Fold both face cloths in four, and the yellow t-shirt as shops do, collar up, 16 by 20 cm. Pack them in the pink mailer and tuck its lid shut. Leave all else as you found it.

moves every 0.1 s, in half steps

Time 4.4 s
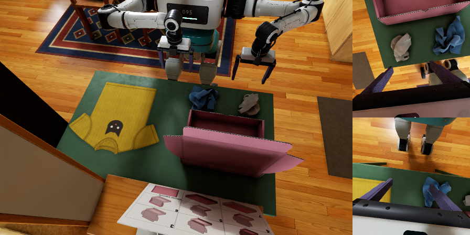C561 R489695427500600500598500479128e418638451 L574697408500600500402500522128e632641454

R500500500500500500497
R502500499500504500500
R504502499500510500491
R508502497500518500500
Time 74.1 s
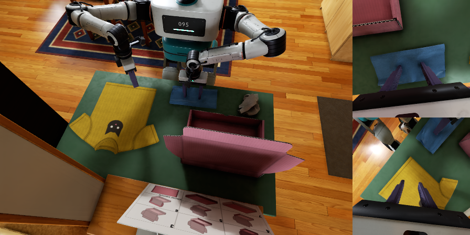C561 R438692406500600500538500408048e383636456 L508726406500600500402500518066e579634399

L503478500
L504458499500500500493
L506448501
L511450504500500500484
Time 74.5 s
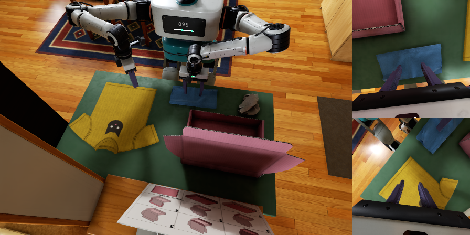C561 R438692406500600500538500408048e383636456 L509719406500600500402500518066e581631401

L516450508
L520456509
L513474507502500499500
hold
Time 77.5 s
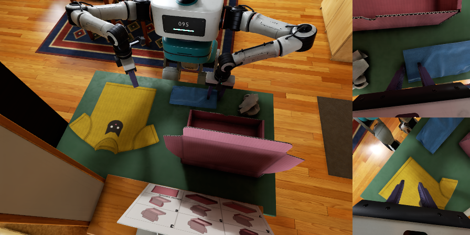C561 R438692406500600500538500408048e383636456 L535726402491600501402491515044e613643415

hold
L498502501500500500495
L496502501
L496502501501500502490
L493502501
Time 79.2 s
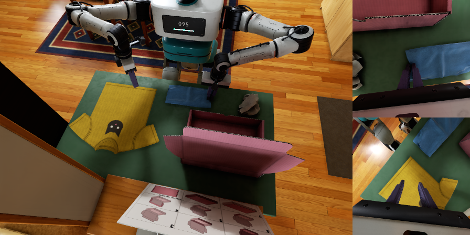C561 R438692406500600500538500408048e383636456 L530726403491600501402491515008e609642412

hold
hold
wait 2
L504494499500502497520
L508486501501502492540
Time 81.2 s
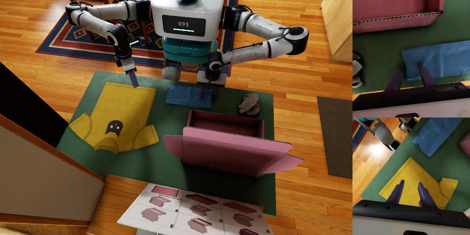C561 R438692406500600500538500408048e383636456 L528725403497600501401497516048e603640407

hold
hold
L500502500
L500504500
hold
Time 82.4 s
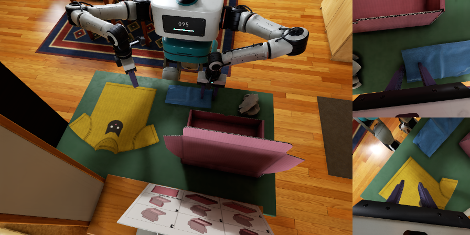C561 R438692406500600500538500408048e383636456 L528726403497600500401497516048e603640407

L496504501
L494504502500500500490
L493504501
L493504501501500502485
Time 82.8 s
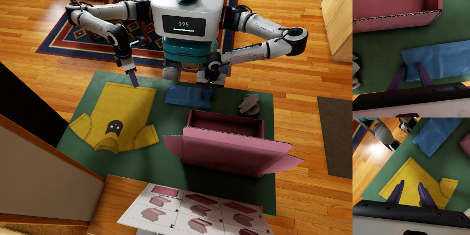C561 R438692406500600500538500408048e383636456 L527726404496600500401497516038e602640407

L496504501
L496506501500500500495
L494506502
L496506501500500497496
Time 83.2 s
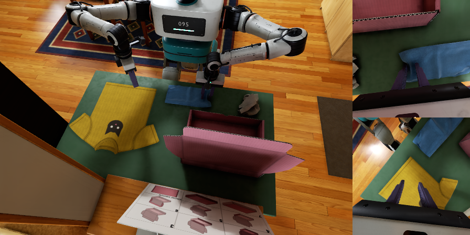C561 R438692406500600500538500408048e383636456 L526726404496600500401496516028e601640406

L494506502
L496506501500500500495
L496506501
L496506501500500500495
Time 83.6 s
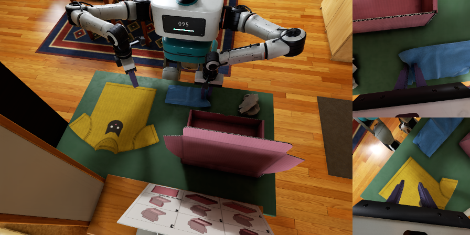C561 R438692406500600500538500408048e383636456 L525726404496600500401496516019e600640406

L494506502
L494506502502500499492
L491506502502500499492
L491506502
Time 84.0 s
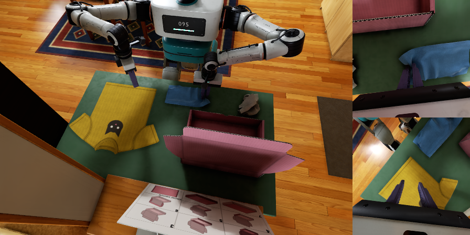C561 R438692406500600500538500408048e383636456 L523726404497600500401497516008e598640405

hold
hold
hold
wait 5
L498494501
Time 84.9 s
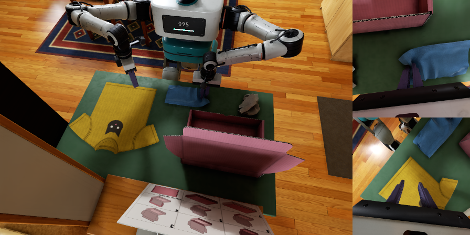C561 R438692406500600500538500408048e383636456 L523726404497600500401497516007e598640404

L494484502500500497500
L491466502499502496500
L487450503499504496500
L484442500
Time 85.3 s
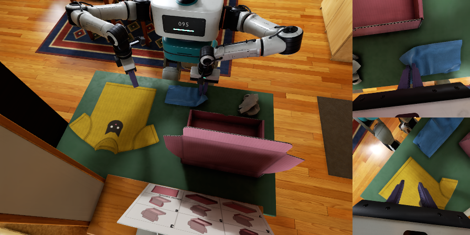C561 R438692406500600500538500408048e383636456 L520718405499600500402499518007e595636404

L483442498500502497500
L482444499502502499500
L482446499500504500500e485468507
L480450498
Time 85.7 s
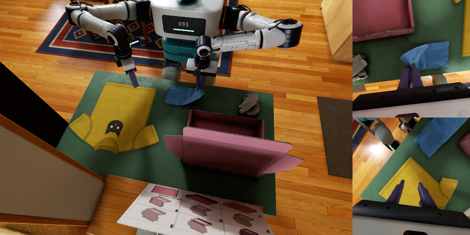C561 R438692406500600500538500408048e383636456 L517705404500600500402500520007e592630405

L482454496500502500500
L488468497
L492480499
L496490498500502500500
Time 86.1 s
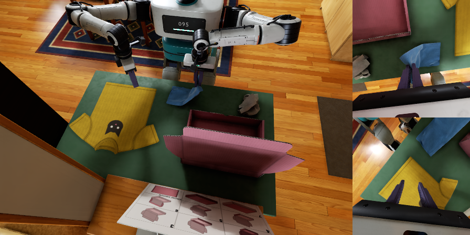C561 R438692406500600500538500408048e383636456 L514699404500600500402500521007e589626405

hold
hold
hold
R500496500 L500498500
R500486500e500486500 L500488500e500486500
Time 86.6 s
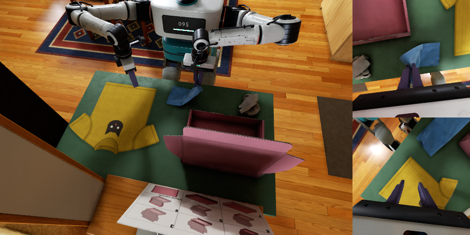C561 R438691406500600500538500408048e383636456 L514698404500600500402500522007e589626405

R500472500e500470500 L500472500e500470500
R500460500e500460500 L500458500e500460500
R500450500e502456499 L500450500e501456502
R500450500e502456499 L500450500e501456502
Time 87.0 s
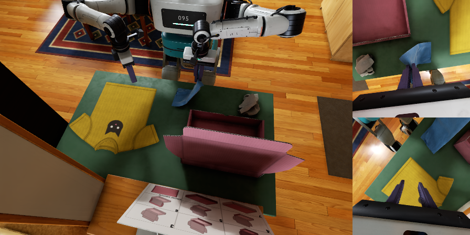C561 R438681406500600500538500408048e383628456 L514688404500600500402500522007e589618406

R500456500e500458500 L500458500e500458500
R500458500e500458500 L500460500e500458500
R500460500e500458500 L500460500e500458500
R500460500e500458500 L500458500e500458500
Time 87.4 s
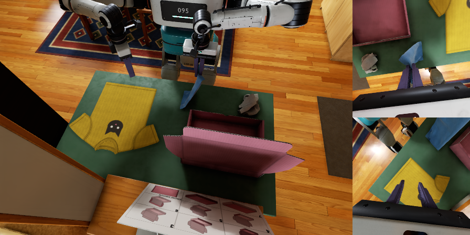C561 R438672406500600500538500408048e383618456 L514679404500600500402500522007e589609406

R500460500e500460500 L500460500e500460500
R500460500e500460500 L500460500e500460500
R500460500e500460500 L500460500e500460500
R500466500e500462500 L500466500e500462500
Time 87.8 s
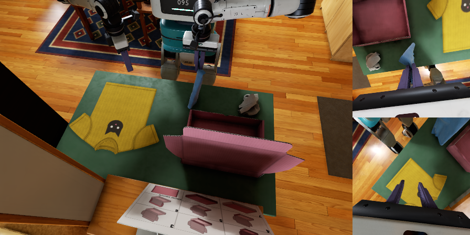C561 R438663406500600500538500408048e383609456 L514670404500600500402500522007e589600406

R500480500e499472498 L500480500e500470497
hold
hold
hold
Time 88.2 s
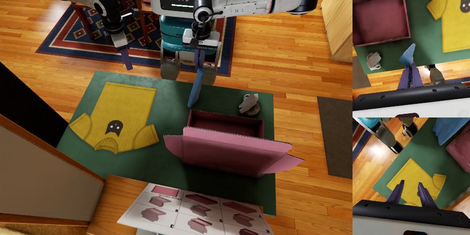C561 R438662406500600500538500408048e382606456 L514669404500600500402500522007e589596405

hold
hold
hold
hold
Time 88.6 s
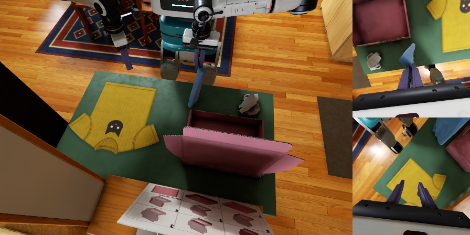C561 R438662406500600500538500408048e382606456 L514669404500600500402500522007e589596405

hold
hold
hold
hold
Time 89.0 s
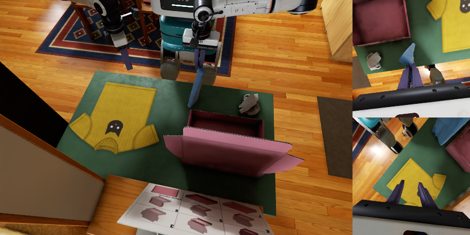C561 R438662406500600500538500408048e382606456 L514669404500600500402500522007e589596405

hold
hold
hold
hold
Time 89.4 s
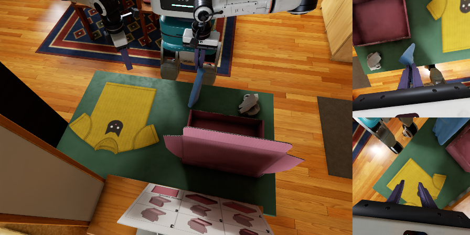C561 R438662406500600500538500408048e383606456 L514669404500600500402500522007e589596405

hold
hold
L502488499
L503472498
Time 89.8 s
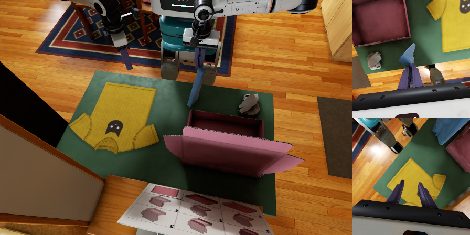C561 R438662406500600500538500408048e382606456 L514667403500600500402500522007e589596406

L507452492
L510438487
L512436483
L512444480
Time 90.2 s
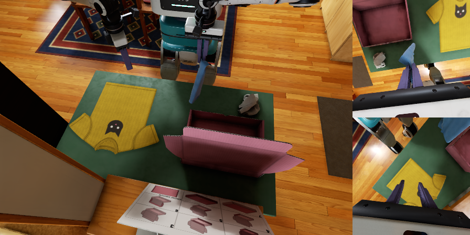C561 R438662406500600500538500408048e382606456 L516654400500600500402500522007e591593408

L513454477
L513464474
L515476470
L517486466e508496507
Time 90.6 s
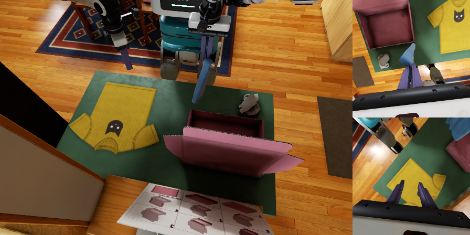C561 R438662406500600500538500408048e382606456 L519647395500600501402500522007e592592409

L519490459
L521490453
L523492449
L524494443
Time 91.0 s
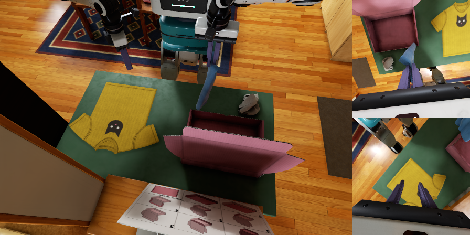C561 R438662406500600500538500408048e382606456 L524645384500600501402500522007e593593409

L524494440
L524496440
L521496440
L521496440
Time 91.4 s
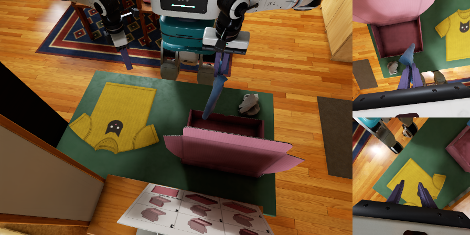C561 R438662406500600500538500408048e382606456 L529644371500600501402500522007e592595408

L520500441497498500500e488500494
L517502441
L516502436
L516506434
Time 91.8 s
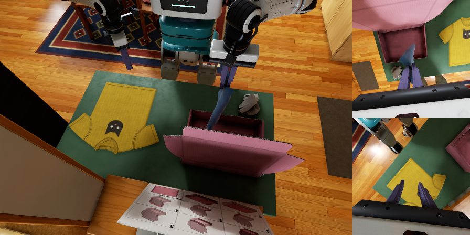C561 R438662406500600500538500408048e383606456 L533645357500600500402500521007e588596406

L516512434
L516514436
L515516445
L513518459
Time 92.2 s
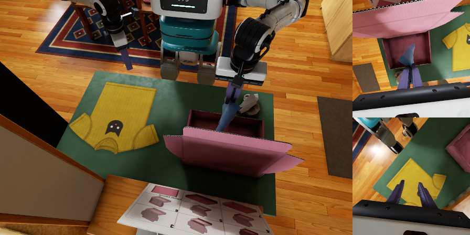C561 R438662406500600500538500408048e383606456 L536648344500600501402500521007e582599402

L514522473
L513528484
L511540491e514510499
L511550494
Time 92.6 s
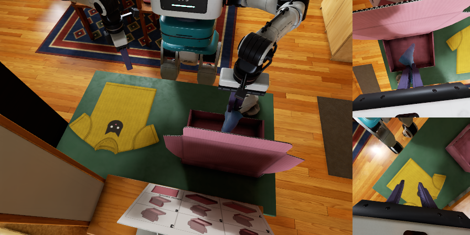C561 R438662406500600500538500408048e382606456 L539655341500600500402500521007e582602401

L509556495
L506554498
L504542499
L502526499
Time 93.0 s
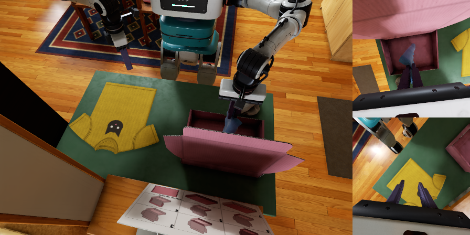C561 R438662406500600500538500408048e382606456 L541666341500600500402500521007e586607400

L500512500
hold
L500500500
hold
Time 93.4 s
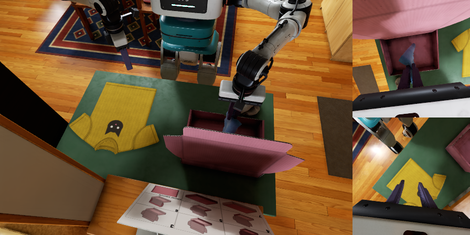C561 R438662406500600500538500408048e382606456 L541667341500600500402500521007e586607400

hold
hold
L504504499
L510510497
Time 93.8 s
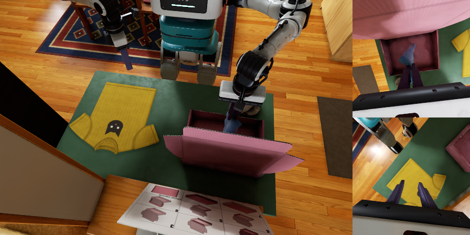C561 R438662406500600500538500408048e382606456 L541667340500600500402500521007e586608400

L518518496
L523524494
L525526493
L525526493
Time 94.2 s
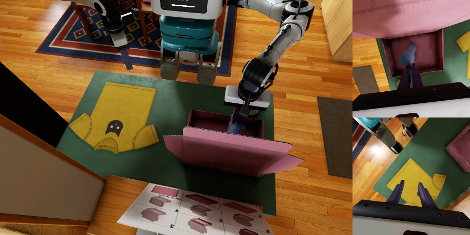C561 R438662406500600500538500408048e382606456 L546672339500600500402500521007e589610400

L527524492
L528524493
L528526493e514506504
L528526493
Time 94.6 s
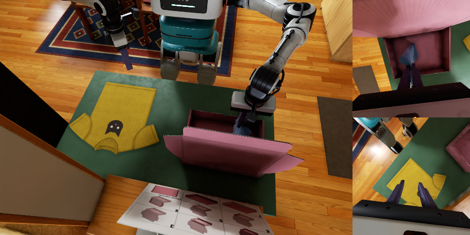C561 R438662406500600500538500408048e382606456 L552678338500600500402500521007e592612401

L527522492
L528522493
L528522493
L529524495
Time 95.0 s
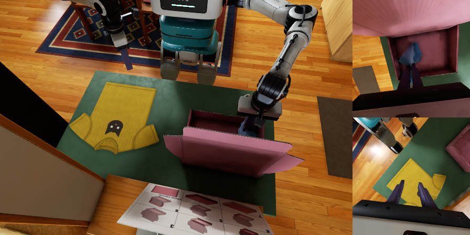C561 R438662406500600500538500408048e382606456 L558683336500600500402500521007e595615402

L529524495
L528522493
L528520493
L529522495
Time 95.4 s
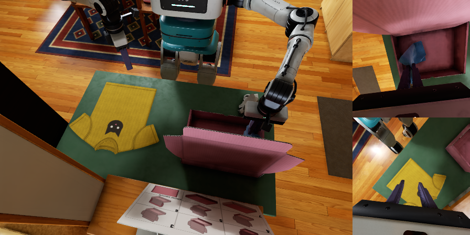C561 R438662406500600500538500408048e382606456 L564688335500600500402500521007e597618402

L531522494
L529520492
L529520492
L531520494
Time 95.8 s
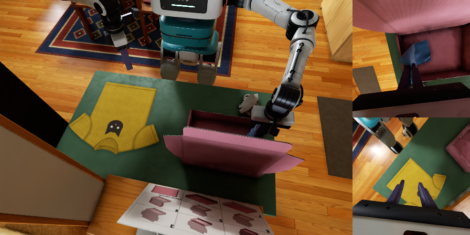C561 R438662406500600500538500408048e382606456 L571693333500600500402500521007e599620403

L531520494e507502505
L531520494
L528516493
L525516496
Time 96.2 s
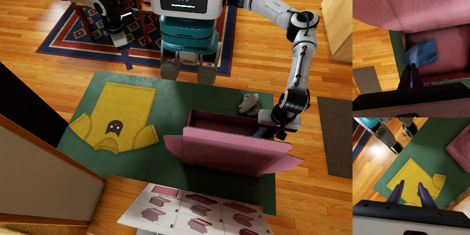C561 R438662406500600500538500408048e382606456 L577697332500600500402500521007e600622403

L518512496
L512506496
hold
hold
hold
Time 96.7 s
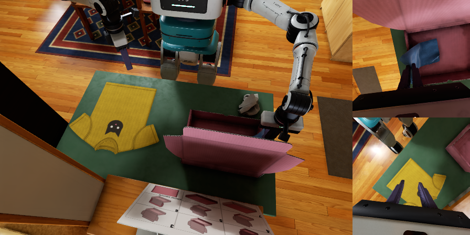C561 R438662406500600500538500408048e382606456 L580698331500600500402500521007e600623403

hold
L494502499499500496500
L486504498499500493500
L478506497498498488500
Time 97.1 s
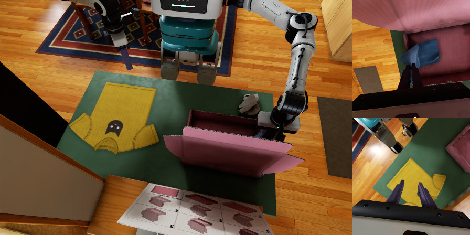C561 R438662406500600500538500408048e382606456 L578698331504600499402504521007e599622403

L472510497496496485500
L469512496496496482500
L470514498496496482500
L470514498496496482500
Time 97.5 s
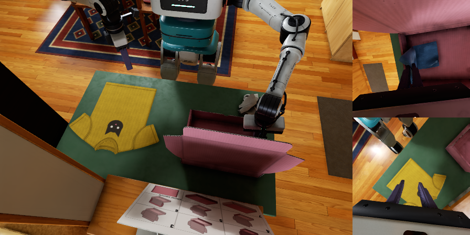C561 R438662406500600500538500408048e382606456 L571701330517599497403517517007e593622400

L472516500496496482500
L473518501499498483500
L473520501499498483500
L473520498496498482500
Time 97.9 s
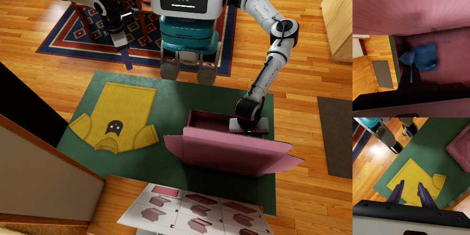C561 R438662406500600500538500408048e383606456 L565705330530595496406530515007e584624396

L474522500496496482500
L476524501496496482500
L477526500496498482500
L477526500498498484500e444518491
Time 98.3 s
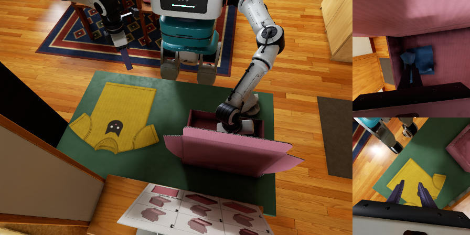C561 R438662406500600500538500408048e383606456 L560711331542591494410542512007e573627394

L478526502498498484500e443518492
L480528501498498484500
L481532502499500486500
L483530501497500487500
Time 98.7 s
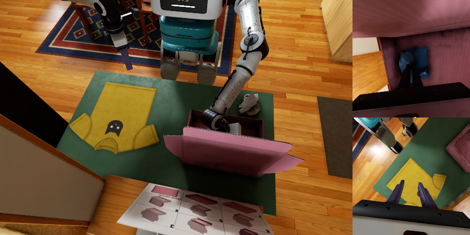C561 R438662406500600500538500408048e383606456 L555717331552585494416553510007e561633393

L486526501498500488500
L490520500498500491500
L494514499499500496500
L497506500500500497500
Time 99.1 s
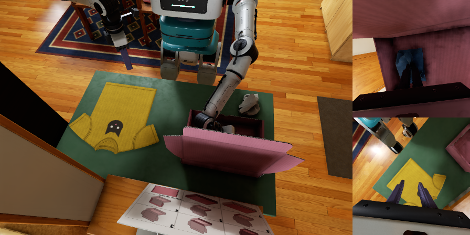C561 R438662406500600500538500408048e383606456 L553721331557582494419557509007e553638394

hold
hold
L503500500
hold
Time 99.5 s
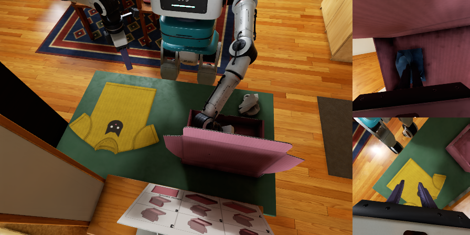C561 R438662406500600500538500408048e383606456 L553721331557582494419558509007e553639394

hold
L496500501500498500500
L491502502
L488502502
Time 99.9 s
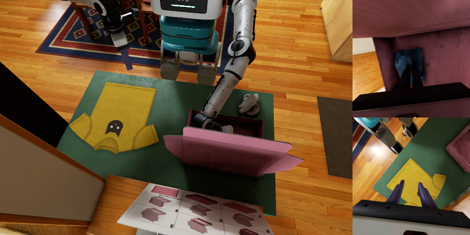C561 R438662406500600500538500408048e383606456 L552721331557582494419558509007e551639394

L488502502
L488502502498500501500
L491502502
L496500501
